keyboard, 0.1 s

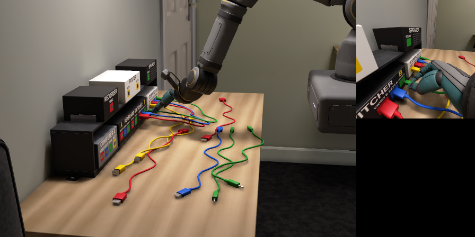R -70 365 1371, -73 67 15, 15 -5 99, 0, tips 14 33 104, 13 48 105, 5 37 53. Base. Camera 1165, 0 28 96, 100 1 0

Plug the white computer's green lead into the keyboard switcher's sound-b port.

> a1
